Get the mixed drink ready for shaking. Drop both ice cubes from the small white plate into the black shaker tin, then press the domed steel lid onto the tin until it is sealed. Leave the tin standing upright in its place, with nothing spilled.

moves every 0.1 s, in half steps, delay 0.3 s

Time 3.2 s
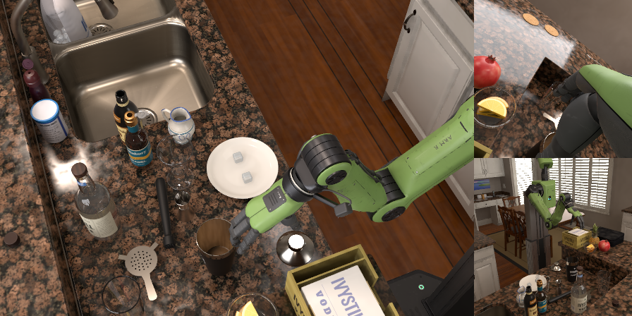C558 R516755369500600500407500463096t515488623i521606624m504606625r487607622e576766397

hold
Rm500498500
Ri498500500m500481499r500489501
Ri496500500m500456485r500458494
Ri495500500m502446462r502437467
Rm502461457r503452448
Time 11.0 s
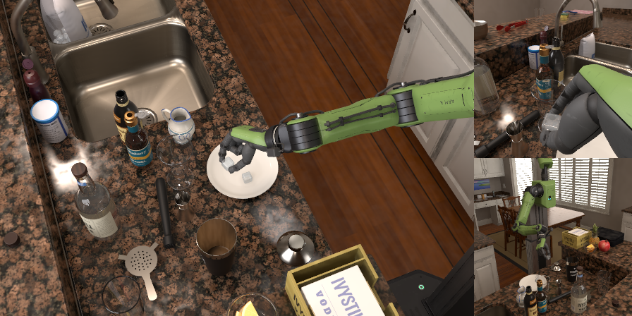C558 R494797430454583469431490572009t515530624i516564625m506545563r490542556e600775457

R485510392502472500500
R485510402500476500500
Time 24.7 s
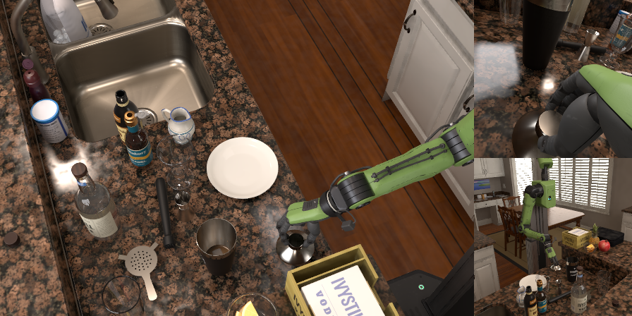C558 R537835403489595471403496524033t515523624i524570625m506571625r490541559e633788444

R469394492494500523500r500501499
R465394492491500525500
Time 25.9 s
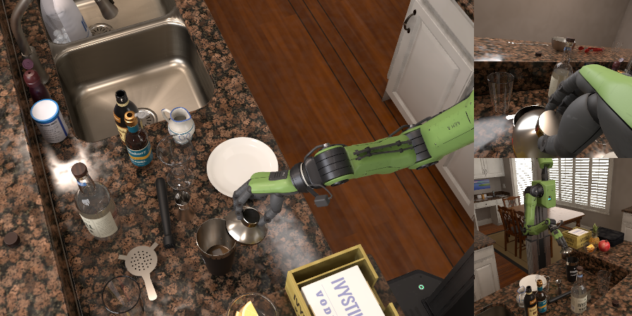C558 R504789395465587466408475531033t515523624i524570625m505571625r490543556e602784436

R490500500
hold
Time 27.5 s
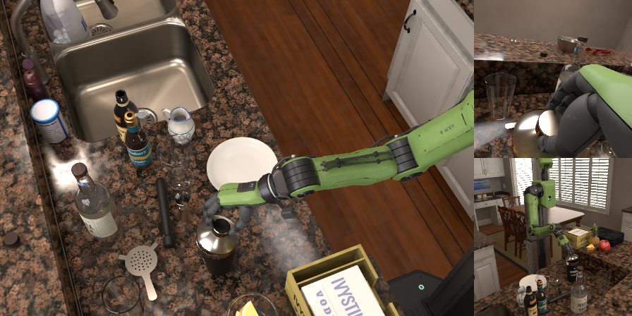C558 R492795392467589468407475527033t515523624i524570625m506571625r490543556e595782429

R488506498503504482500
R492508499503504484500
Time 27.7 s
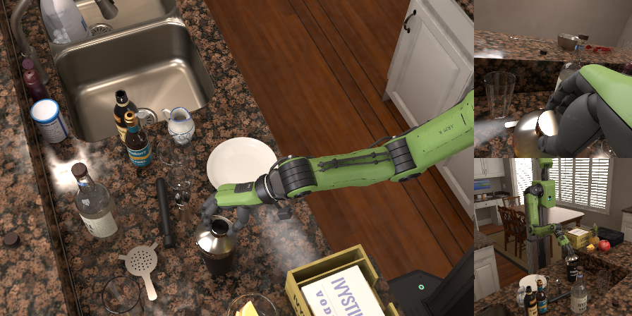C558 R491795392470590469407478528033t515523624i524570625m506571625r490543556e593781427

R494506501503504484500
R496504501503504484500
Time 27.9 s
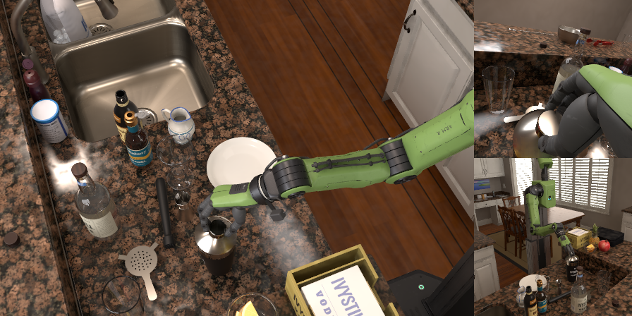C558 R490796392475592471406484529033t515523624i524570625m506571625r490543556e590779425

R496504501502504486500
R498506500
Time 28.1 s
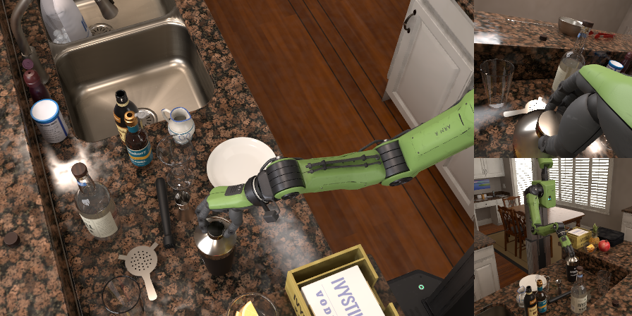C558 R489797392480594472405489531033t515523624i524570625m506571625r490543556e587778424

R500506500503500496500
hold
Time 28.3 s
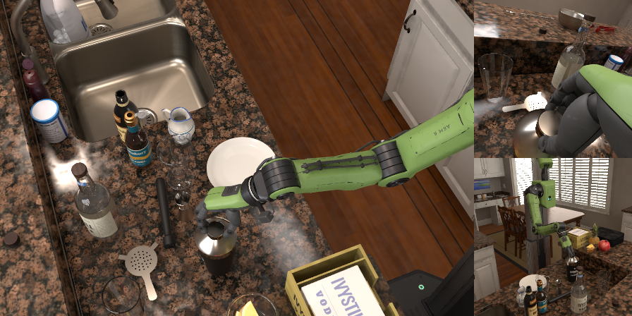C558 R489797392485595473405494532033t515523624i524570625m506571625r490543556e585776423

hold
R502504500500500500500
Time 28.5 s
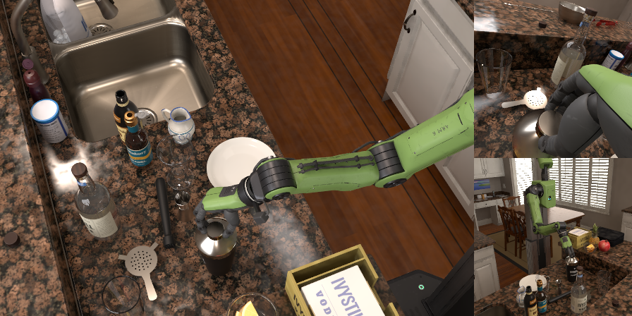C558 R489798392487596474406496532033t515523624i524570625m506571625r490543556e584776422

hold
R502506502
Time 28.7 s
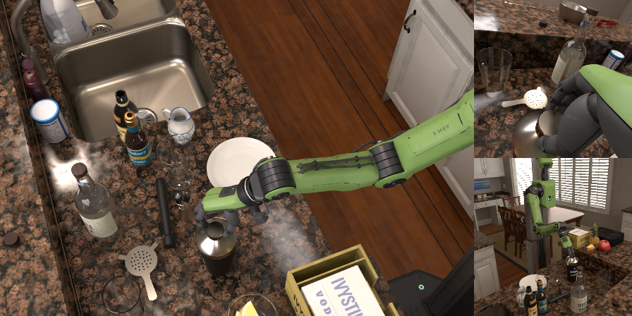C558 R489798392487596474405496532033t515523624i524570625m506571625r490543556e584776422

R502512502
R502520500
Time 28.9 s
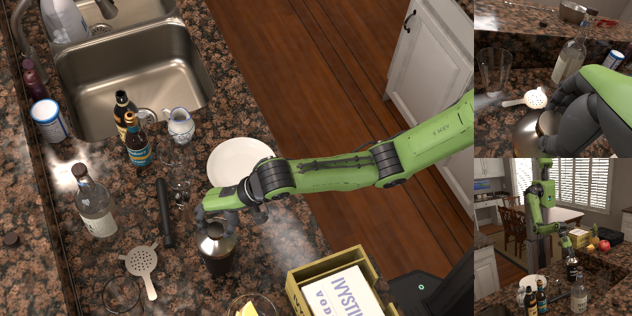C558 R489798392487596474405496532033t515523624i524570625m506571625r490543556e584776422

R502530500
R502536500500498498500
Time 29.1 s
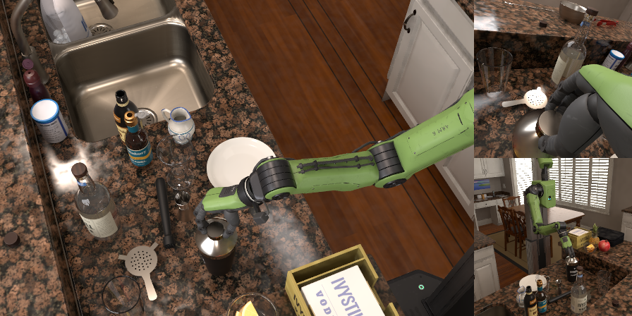C558 R489798392487596474405496532033t515523624i524570625m506571625r490543556e585776422

R500536502
hold
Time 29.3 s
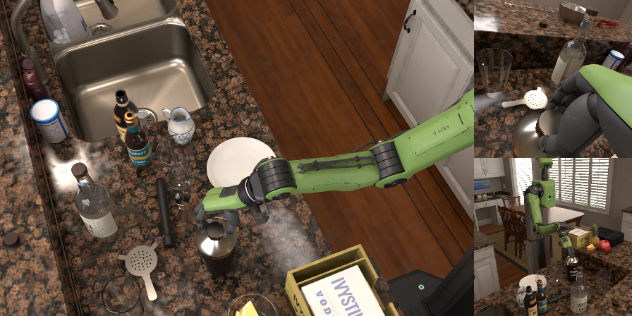C558 R489798392486596474405495532033t515523624i524570625m506571625r490543556e585776422

hold
hold
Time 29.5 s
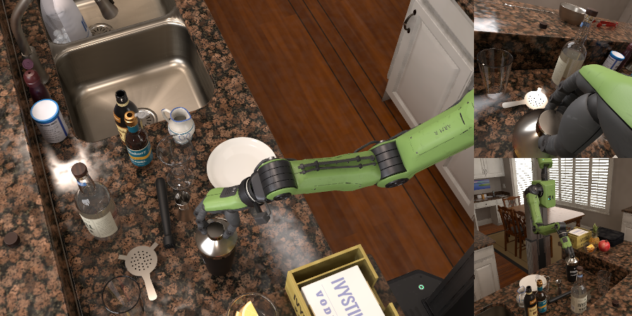C558 R489799392485595474405494532033t515523624i524570625m506572624r490543556e585776422

R502518502
R502504502501502494500
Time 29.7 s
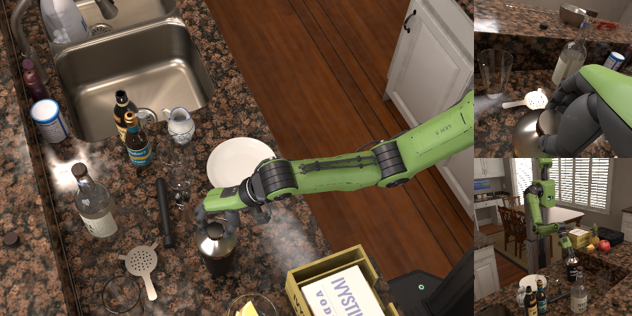C558 R489799392485595474405494531033t516523624i524570625m506571624r490543556e585776422

R500496502
R500488500
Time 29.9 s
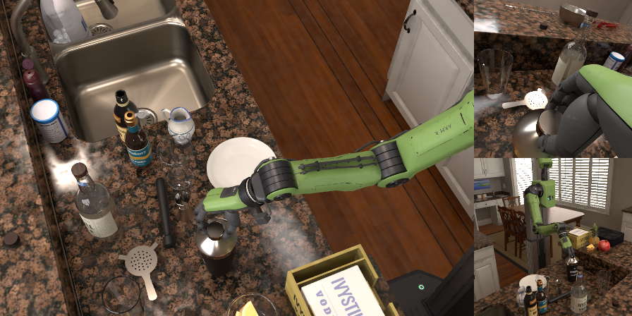C558 R489799392485595474405494531033t516523624i524570625m506571624r490543556e585776422

R502488500
Rt504533488
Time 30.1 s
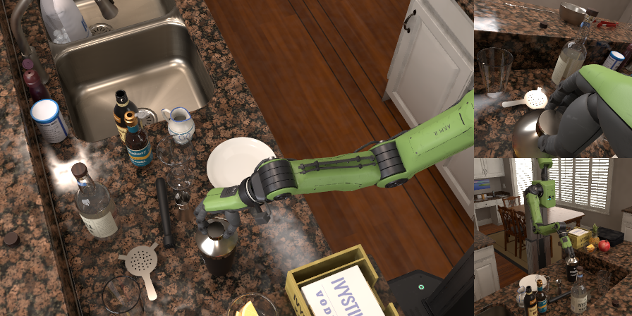C558 R489798392487596474405496532033t515523624i524570625m506571624r490543556e584776422

hold
hold
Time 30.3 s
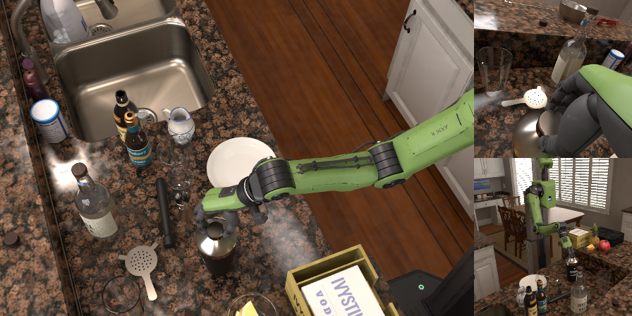C558 R489798392488596474405497532033t514523624i524570625m506572625r490543556e584776422

hold
hold
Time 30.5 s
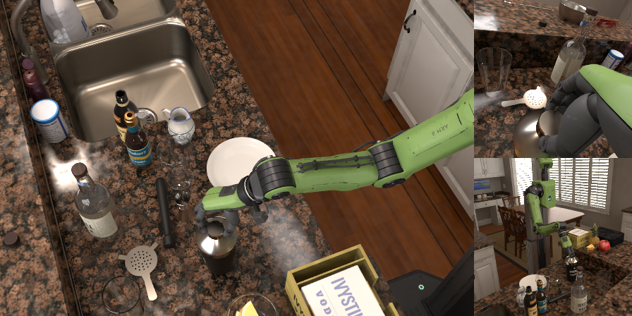C558 R489797392488596474405497532033t515523624i524570625m506572625r490543556e584776422

R502502500t504530490i498485496m500484495
R502506500t502514497i499493498m500493498
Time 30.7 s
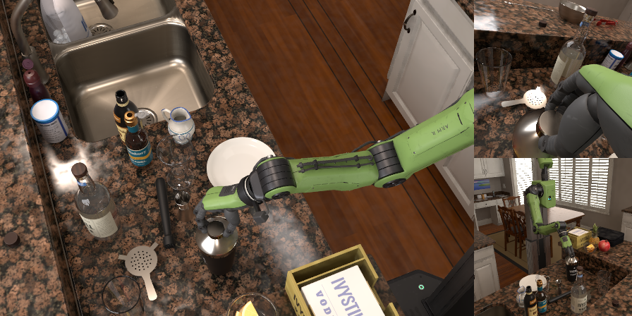C558 R489797392488596474405497532033t515523624i524570625m506572625r490543556e584776422

R502506500t500499500i500501500m500501500
Rt499499500i500502500m500502500
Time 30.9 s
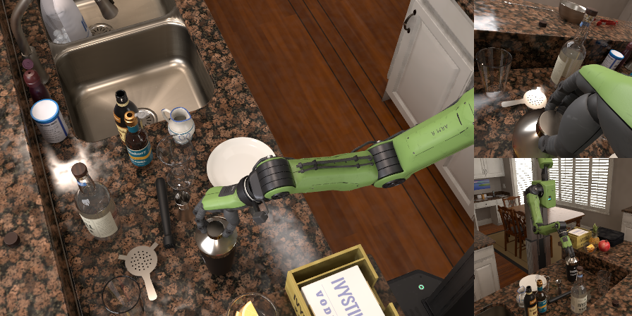C558 R489797392488596474405496532033t515523624i524570625m506572625r490543556e584776422

Rt499498500i500503500m500503500
Rt500497500i500504500m500504500
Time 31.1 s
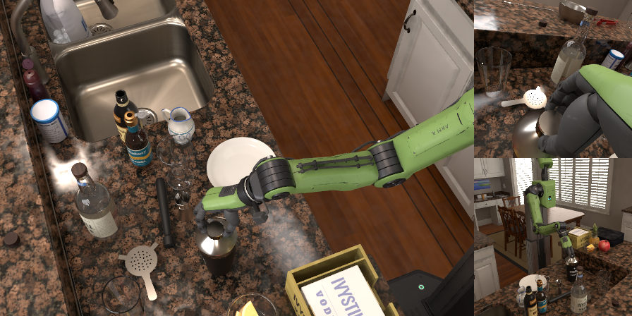C558 R489798392487596474405496532034t515522624i524570625m506572625r490543556e584776422

Rt500490500i500509500m500509500r500498503
R500496500t500481499i500516500m500516500r500499505
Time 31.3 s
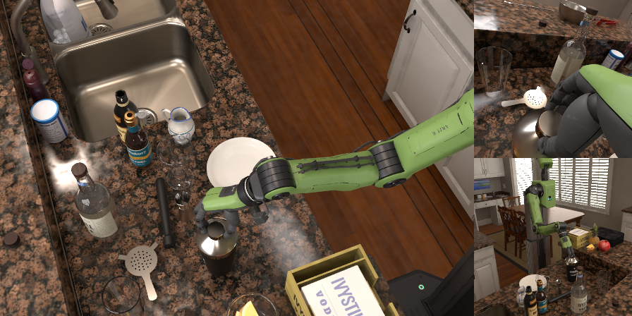C558 R489798392487596474405496532038t515520624i524572625m506574625r490543556e584776422

R500482500t500485500i500514500r500499505
R504462499500502502500t500493500m500507500r500499505
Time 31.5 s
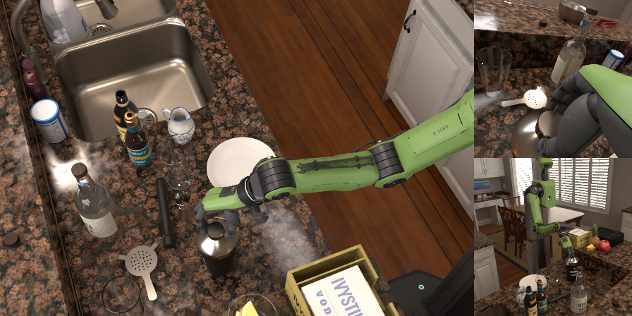C558 R489798392487596474405496532043t515518624i524575625m506576625r490543556e584776422

R518444501500498510500r500499505
R533436506501494518500i499501500r500499504
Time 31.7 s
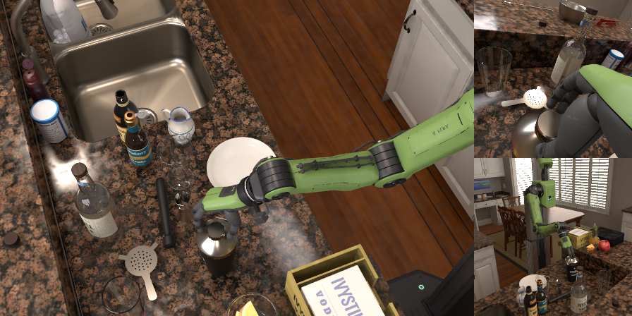C558 R489798392488596474405496532066t515506624i524585625m506587625r490542560e584776422

R551448509502490525500
R561464511501488529500
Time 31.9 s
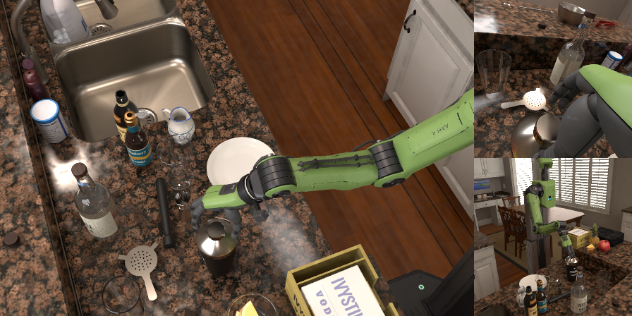C558 R489793392486596474406495533073t515502624i524590625m506591625r490541563e584776423

R563478511501488531500
R561482511499488528500
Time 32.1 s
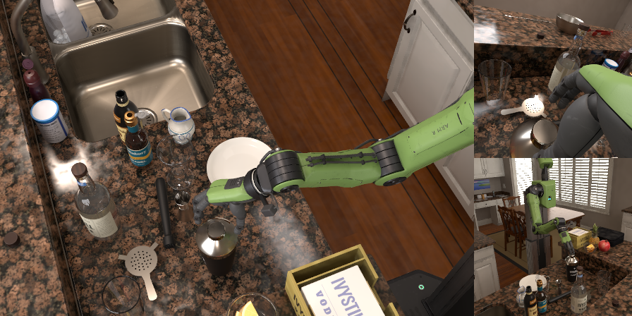C558 R493786393479594474406488530073t515503624i524590625m506591625r490541565e588778427

R557484508500488524500
R550486505499490518500
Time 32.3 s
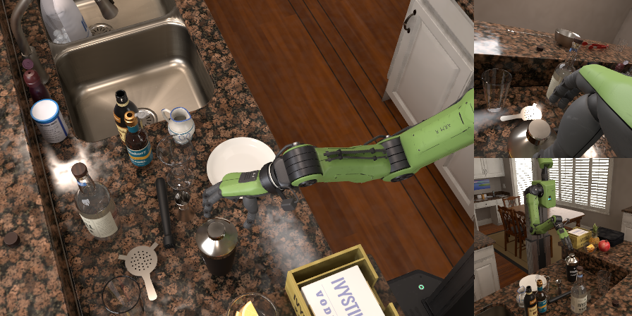C558 R499783395471592474406477526073t515503624i523591625m506591625r490541566e596782432

R532492502
hold
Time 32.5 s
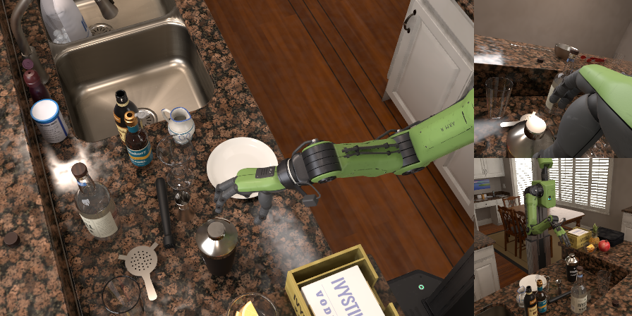C558 R505781396463589472408468522073t515503624i523591625m506591625r490541566e603784438

R500502498500500500500
hold
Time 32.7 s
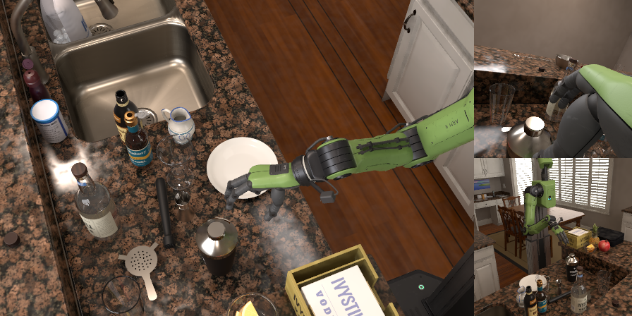C558 R510779396458586471409463519073t515503624i523591625m506591625r490541566e607784442

hold
hold
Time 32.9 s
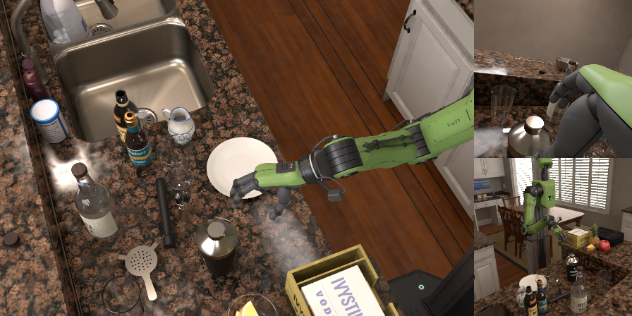C558 R510779397458586471409463519073t515503624i523591625m506591625r490541566e607784442

hold
hold
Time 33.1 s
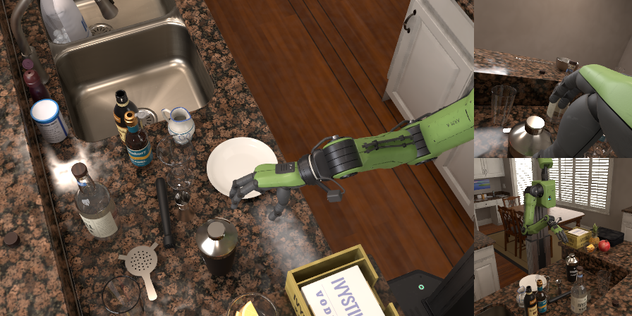C558 R510780396458586471409463519073t515503624i523591625m506591625r490541566e607784442

hold
hold
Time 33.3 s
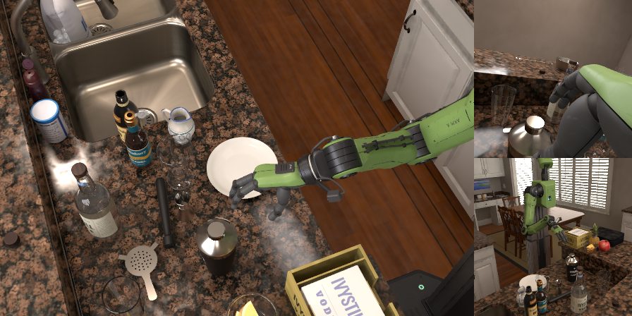C558 R510780396458586471409463519073t515503624i523591625m506591625r490541566e607784442

hold
hold
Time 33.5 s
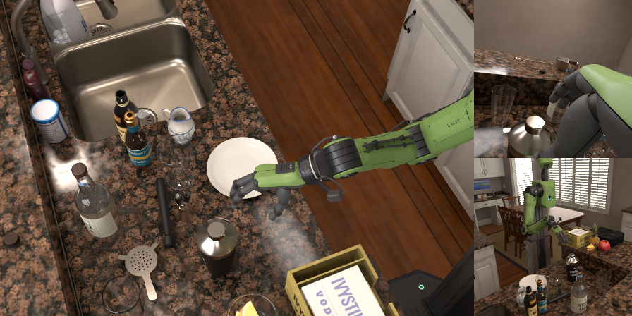C558 R510780396458586471409463519073t515503624i523591625m506591625r490541566e607784442

hold
hold
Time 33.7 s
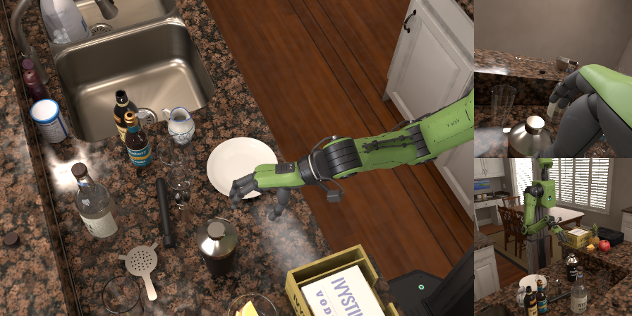C558 R510780396458586471409463519073t515503624i523591625m506591625r490541566e607784442

hold
hold
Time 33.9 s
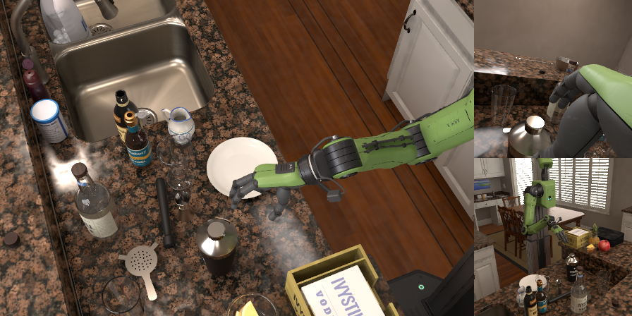C558 R510780396458586471409463519073t515503624i523591625m506591625r490541566e607784442

hold
hold
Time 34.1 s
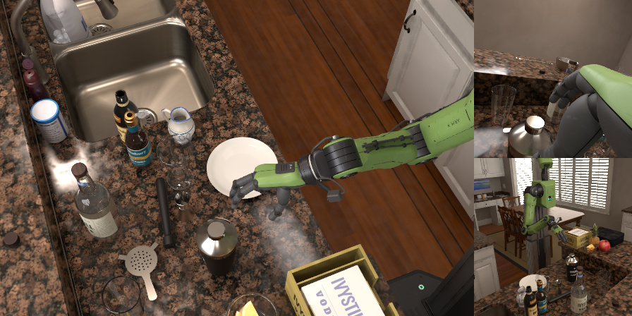C558 R510780396458586471409463519073t515503624i523591625m506591625r490541566e607784442

hold
hold
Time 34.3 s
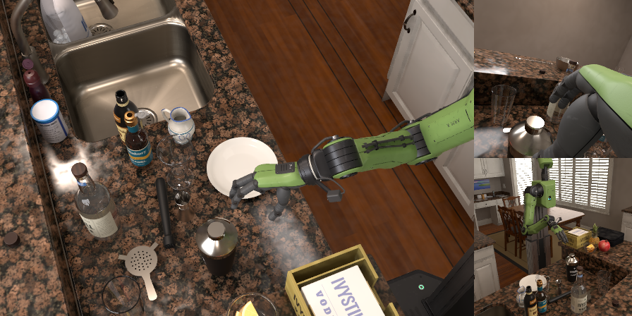C558 R510780396458586471409463519073t515503624i523591625m506591625r490541566e607784442

done
